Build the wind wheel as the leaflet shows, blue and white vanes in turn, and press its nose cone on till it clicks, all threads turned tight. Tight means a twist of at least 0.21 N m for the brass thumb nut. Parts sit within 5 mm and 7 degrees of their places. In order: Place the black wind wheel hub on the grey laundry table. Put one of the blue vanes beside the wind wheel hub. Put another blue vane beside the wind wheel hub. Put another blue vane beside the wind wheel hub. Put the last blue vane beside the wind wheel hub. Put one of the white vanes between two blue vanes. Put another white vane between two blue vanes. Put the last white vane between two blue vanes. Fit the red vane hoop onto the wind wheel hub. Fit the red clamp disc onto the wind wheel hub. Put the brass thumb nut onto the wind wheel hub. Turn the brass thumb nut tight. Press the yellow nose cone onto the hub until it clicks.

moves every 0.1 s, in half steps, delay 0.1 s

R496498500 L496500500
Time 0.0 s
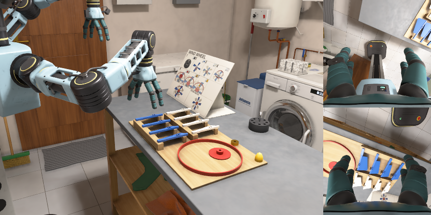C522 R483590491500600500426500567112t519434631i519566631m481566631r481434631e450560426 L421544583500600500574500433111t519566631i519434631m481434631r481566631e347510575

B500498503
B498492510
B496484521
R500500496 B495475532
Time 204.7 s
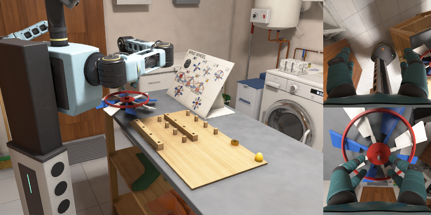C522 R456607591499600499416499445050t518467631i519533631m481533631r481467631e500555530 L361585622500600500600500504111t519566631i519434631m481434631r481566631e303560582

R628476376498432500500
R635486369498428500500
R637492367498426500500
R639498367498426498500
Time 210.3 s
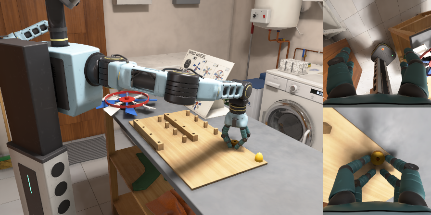C522 R569632483500600500591500459030t518479632i519525632m481515631r481490631e512560435 L361584621500600500600500504111t519566631i519434631m481434631r481566631e303559582

Ri500500499r500505500
Rt500506498i500491497m500493498r500506497
Rt500511496i500483494m500485494r500512493
Rt500515494i500476491m500479490r500516489
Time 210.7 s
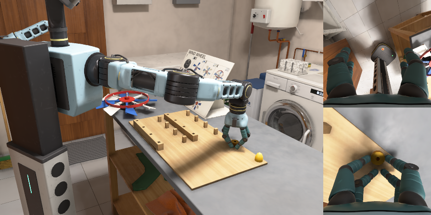C522 R569632483500600500591500459027t518480631i519523631m481514630r481496630e512560435 L361584621500600500600500504111t519566631i519434631m481434631r481566631e303559582

Ri500478492m500483492r500514492
Rm500485493
hold
Ri500478492
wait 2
R498494500
R498486500
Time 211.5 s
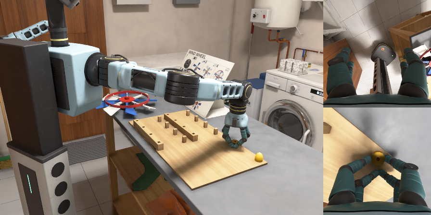C522 R569632483500600500591500459024t518482630i519522631m481509629r481499628e512560435 L361584621500600500600500504111t519566631i519434631m481434631r481566631e303559582

R498470500
R498454498
R498432498
R496414500
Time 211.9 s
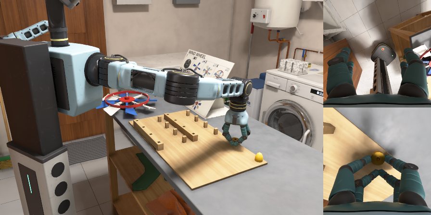C522 R569629484500600500591500459024t518482630i519522631m481509629r481499628e512560435 L361584621500600500600500504111t519566631i519434631m481434631r481566631e303559582

R489404507500496500500e496500494
R477402520500488500500e498502496
R449416547500472502500e502502500
R421434575500456502500e506500504
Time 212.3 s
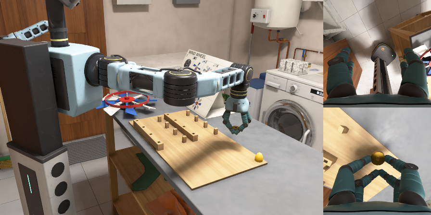C522 R568615485501600500592499460024t518482630i519522631m481509629r481499628e511559434 L361584621500600500600500504111t519566631i519434631m481434631r481566631e303560582

R393456603500440502500e511500515
R374472620500430502500
R363484629500424502500
R359490633500422502500
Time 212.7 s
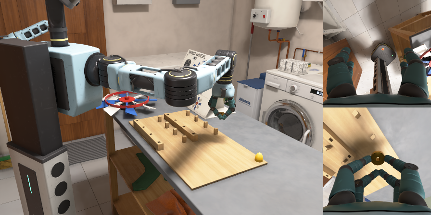C522 R555607498501600500599499486024t518482630i519522631m481509629r481499628e512560435 L361584621500600500600500504111t519566631i519434631m481434631r481566631e303559582

R359496635500420502500
R359498637502420502500
R361500639502420502500e549494609
R361500639502420502500e546492629
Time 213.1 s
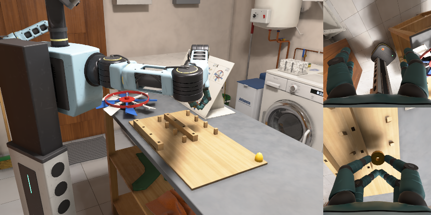C522 R537606516501600499597499522024t518482630i519522631m481509629r481499628e518559445 L361584622500600500600500504111t519566631i519434631m481434631r481566631e303559582

R359500637502420502500e539486643
R355498635502420502500e530488654
R353498631502420502500
R351496628500420502500
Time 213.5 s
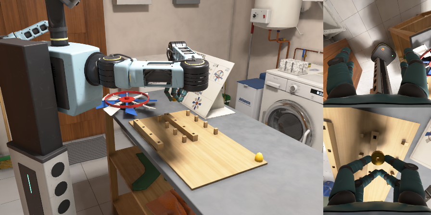C522 R513606541501600500576500564024t518482630i519522631m481509629r481499628e525558466 L361585622500600500600500504111t519566631i519434631m481434631r481566631e303559582

R351496628500420502500
R353496631502420502500
R353494633502420502500
R355494633502420502500e427490670
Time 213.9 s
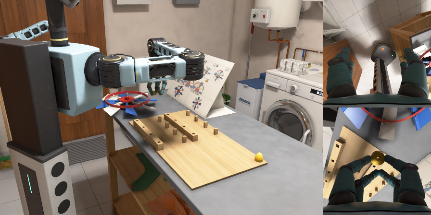C522 R491605561500600499543501590024t518482630i519522631m481509629r481499628e524556493 L361585622500600500600500504111t519566631i519434631m481434631r481566631e303559582

R357494631502420502500e411488658
R363498625504424502500
R383510606504434500500
R406522582504448500500
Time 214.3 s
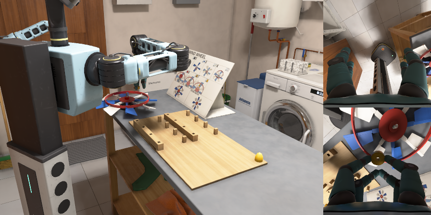C522 R470604582500600498503502600024t518482630i519522631m481509629r481499628e512555518 L361585622500600500600500504111t519566631i519434631m481434631r481566631e303559582

R439528550504466500500
R466528526
R487520509
hold
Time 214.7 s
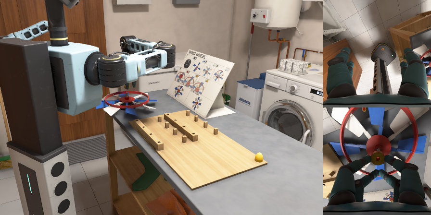C522 R458608592500600499481501598024t518482630i519522631m481509629r481499628e501556529 L361585622500600500600500504111t519566631i519434631m481434631r481566631e303559582

hold
hold
hold
hold
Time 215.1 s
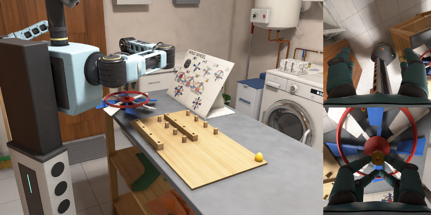C522 R458609593500600500479500598024t518482630i519522631m481509629r481499628e501557530 L361585622500600500600500504111t519566631i519434631m481434631r481566631e303559582

hold
hold
hold
R502500494
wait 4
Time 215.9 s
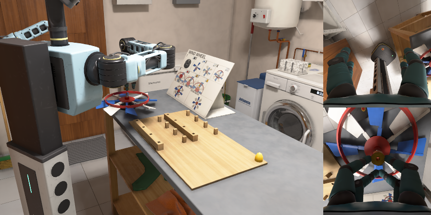C522 R458610593500600500479500598024t518482630i519522631m481509629r481499628e501557529 L361585622500600500600500504111t519566631i519434631m481434631r481566631e303559582

R502504496500500502500t501512496
R502510494500500504500
R502514494
R502512496502498504500
hold
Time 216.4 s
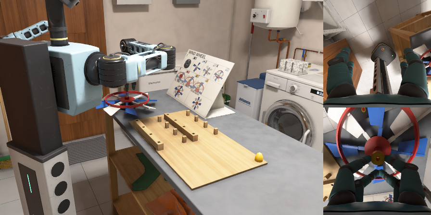C522 R458611592499600500479500598024t519482630i519522631m481509629r481499628e502558529 L361585622500600500600500504111t519566631i519434631m481434631r481566631e303559582

hold
hold
R500498496500500500500
hold
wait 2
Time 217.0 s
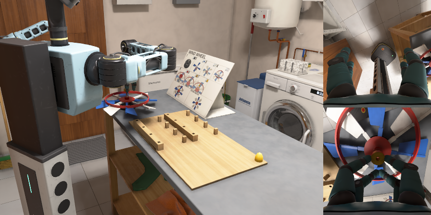C522 R458612592498600500479499598024t519481630i519522631m481509629r481499628e502559528 L361585622500600500600500504111t519566631i519434631m481434631r481566631e303559582

R500500498
hold
R500504498502502498500
R500508498
R500512498
R502512496
R500514496
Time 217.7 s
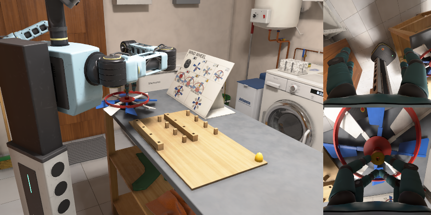C522 R458613593499600501479499598024t519481630i519522631m481509629r481499628e502559529 L361585622500600500600500504111t519566631i519434631m481434631r481566631e303559582

R500514496
R500514498
R500514498
R500514498
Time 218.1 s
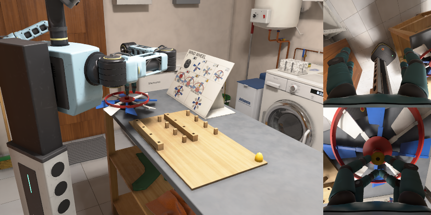C522 R458616592499600501480499598024t519481630i519522631m481509629r481499628e502560528 L361585622500600500600500504111t519566631i519434631m481434631r481566631e303559582

R500514496i501478491
R502512496
hold
hold
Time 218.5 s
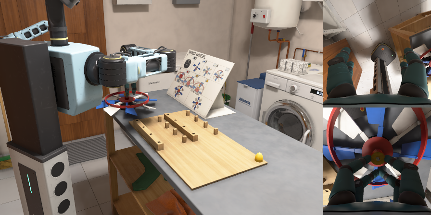C522 R458618593499600501480499598024t519481630i519522631m481509629r481499628e502561529 L361585622500600500600500504111t519566631i519434631m481434631r481566631e303559582

R500500496
Rt499512496i501477491
Ri501477491
Ri501477491
R500500496500506500500i501477491 L506500496500498500500t500495500i500505500m500505500r500495500
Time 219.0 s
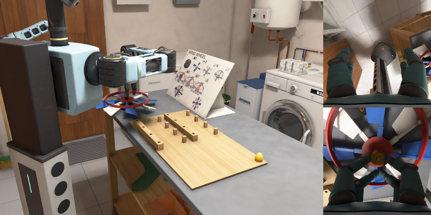C522 R458618593499600501480499598024t518482630i519522631m481509629r481499628e502561528 L361585622500600500600500504111t519566631i519434631m481434631r481566631e303559582

R503498492500520500500i501477491 L518504497500494500500
R501498488500546500500i501478491 L538510499498486500500t500495500i500505500m500505500r500495500
R499498482500582500500i501477491 L566518500496476500500t500495500i500505500m500505500r500495500
R497498478500614500500i501477491 L596526502492466499500t500495500i500505500m500505500r500495500
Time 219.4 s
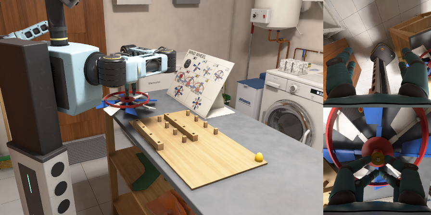C522 R458618592499600501485499599024t518482630i519522631m481509629r481499628e503561528 L362585622500600500600500505107t519562631i519438631m481438631r481562631e303558583

R492498475500638500500i501477491 L630538503490454497500t500496500r500495500
R487498477500652500500i501477491 L656546504488444495500t500496500i500504500m500504500r500496500e596422570
R483498479500658500500i501477491 L674552504488438493500t500496500i500504500m500504500r500496500e617430574
R479498483500662500500 L684556502489434491500t500496500i500504500m500504500r500496500e635444573
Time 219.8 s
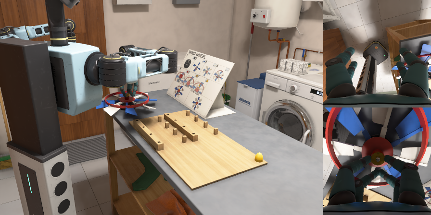C522 R457618589500600502552499586024t518482630i519522631m481509629r481499628e504561527 L380590623500600495596501527095t519556631i519444631m481444631r481556631e313546591

R477498488500662500500 L686558500489434489500t500496500i500504500m500504500r500496500e640458563
R474498492500662500500 L676560500491438489500t500496500i500504500m500504500r500496500
R474498498502662500500 L654562500493444489500t500496500i500504500m500504500r500496500
R476498504502662500500 L626562500495454490500t500496500i500504500m500504500r500496500
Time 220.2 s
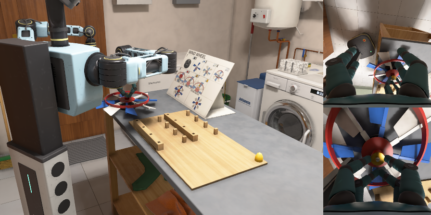C522 R454618587501600501599499517024t518481630i519521631m481509629r481499628e502562528 L408599624505599489581502558086t519551631i519448631m481448631r481552631e334538601

R477498509502662500500 L594556500497466492500t500496500i500504500m500504500r500496500
R481498515500662500500 L562548498499478492500t500496500i500504500m500504500r500496500
R485498517500662500500 L536536498t500495500i500504500m500504500r500496500
R491498521500662500500 L516526497t500495500i500504500m500504500r500496500
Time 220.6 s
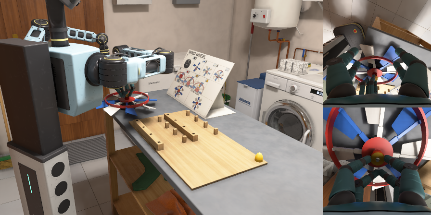C522 R451618588502600500583498445024t518481630i519521631m481509629r481499628e499563531 L424607624511599488569502573078t519547631i519452631m481452631r481548631e348539605

R495498522502662500500 L506514498502496498500t500495500i500504500m500504500r500496500
R500498524502662500500 Lt500495500i500505500m500505500r500495500
R507498522500662500500 Lt500495500i500505500m500505500
R513500521500662500500e489498507 Lt500495500i500505500m500505500r500495500
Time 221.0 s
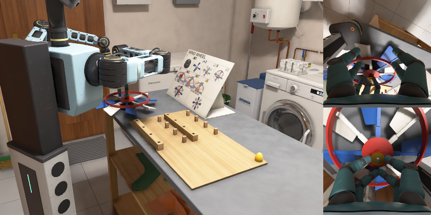C522 R449618592501600499501499400024t518481630i519521631m481509629r481499628e496563533 L427612624513598488566500575067t519540631i519457631m481457631r481543631e349540606

R517500517500662500500 Lt500495500i500505500m500505500r500495500
R521500513500662498500 Lt500495500i500505500m500505500r500495500
R523498510500662500500 Lt500495500i500505500m500505500r500495500
R526498504500660500500 Lt500495500i500505500m500505500r500495500
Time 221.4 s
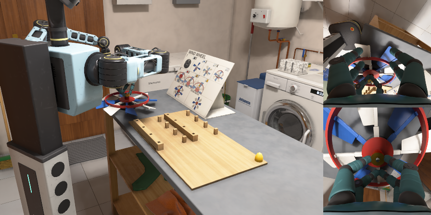C522 R451618596499600498425499434024t518481630i519521631m481509629r481499628e495563534 L427612624513599489565500576055t519534631i519462631m481462631r481538631e349540606

R526498500500656500500 Lt500495500i500505500m500505500r500495500
R524498496500642500500 Lt500495500i500505500m500505500r500495500
R520498493500614500500 Lt500495500i500505500m500505500r500495500
R514498493500580500500 Lt500495500i500505500m500505500r500495500
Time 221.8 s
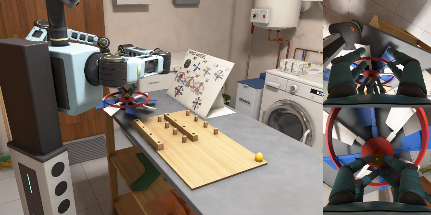C522 R454618597499600499401499512024t518481630i519521631m481509629r481499628e497564533 L427612624513599489565500576044t519528631i519467631m481467631r481533631e349540606

R510498495500546500500 Lt500494500i500505500m500505500r500495500
Lt500494500i500506500m500506500r500494500
R504498496 Lt500494500i500506500m500506500r500494500
Lt500494500i500506500m500506500r500494500
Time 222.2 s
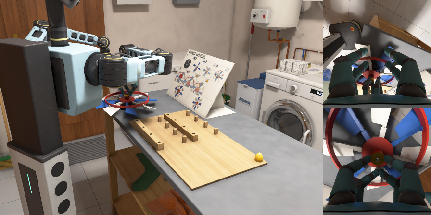C522 R456618596499600500411499545024t518481630i519521631m481509629r481499628e498564532 L427612624513599489565500576032t519522631i519473631m481473631r481527631e349540606

Lt500494500i500506500m500506500r500494500
Lt500494500i500506500m500506500r500494500
Lt500494500i500506500m500506500r500494500
Lt500494500i500506500m500506500r500494500
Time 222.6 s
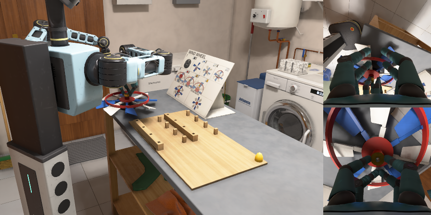C522 R456618596499600500411499546024t518481630i519521631m481509629r481499628e498564532 L427612624513599489565500576018t519514631i519480631m481480631r481520631e349540606

L502498496t500494500i500506500m500506500r500494500
Lt500494500i500506500m500506500r500494500
Lt500495500i500506500m500506500r500494500
Li500506500m500506500r500494500
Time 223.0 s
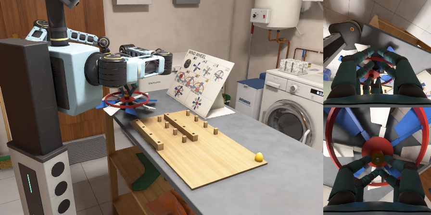C522 R456618596499600500411499546024t518481630i519521631m481509629r481499628e498564532 L427612624513599489565500576004t519507631i519486631m481486631r481514631e349540606

Li500506500m500506500r500494500
Li500506500m500506500r500494500
Lt500494497i500509496m500508496r500492496
Lt500491495i500514493m500513493r500487493
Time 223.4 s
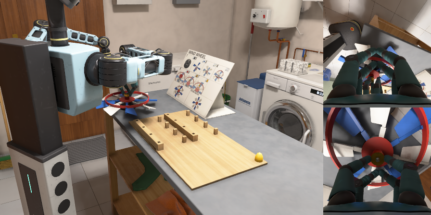C522 R456618596499600500411499546024t518481630i519521631m481509629r481499628e498564532 L427612624513599489565500576000t519505632i519491632m481493632r481507632e349540606

Lt500497498i500505497m500503498r500497498
R502500496500500500500t501510497i500482493m500488495r500510494 Lt500497498i500506497m500504498r500496498
R500498498t500504499i500493498m500495498r500504498 L502504496t500497499i500505498
R498498498500500498500t500499500i500501500m500501500r500499500 L502508496m500504498r500496498
Rt500497500i500503500m500503500r500497500 L502518496t500497499i500505498
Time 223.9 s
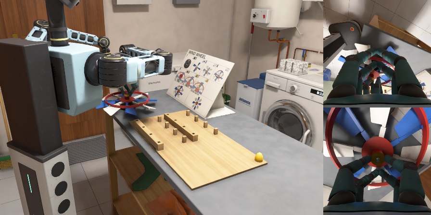C522 R456618596499600500412499547024t518481630i519522631m481510629r481498628e498564532 L427612624513599489565500576000t519505631i519492631m481494631r481506631e349540606

R498498498502498498500t500495500i500504500m500505500r500495500 L500528498500502500500
R496500498500488498500t500490500i500509500m500512501r500480502 L500534498
R494500500500472500500t500492500i500506500m500513501r500479502 L500536498
R490500499500442500500t500497501i500501501m500511502r500482502 L500538498t500498498i500504497
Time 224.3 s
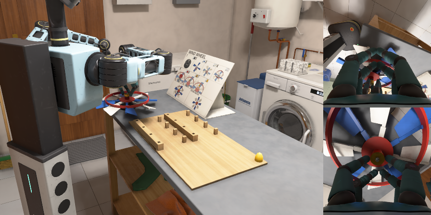C522 R456618596500600500411500546035t518476631i519526631m481515629r481492629e498563532 L427616624513599489566500575000t519505631i519492631m481494630r481506630e350541606

R486498501500410500500t500501500i500498500m500507501r500490501 L500536498
R482498499502382500500 L498534496i500504498m500503499r500497499
R478498495500364500500 L498530496
R477500490500354500500 L500526496
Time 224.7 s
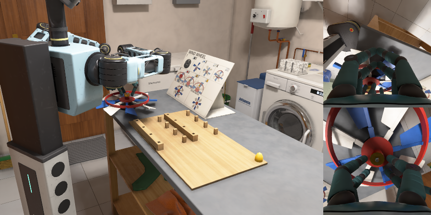C522 R454618597500600500400500508039t518473631i519528631m481526631r481475631e497563533 L427622624513599488566500575000t519505630i519492630m481494630r481506630e351544607

R479500487500348500500r500499500 L500522496
R481498483500346500500 L500518498
R483498479500346500500 L500514498
R487498477500346500500 L500510498
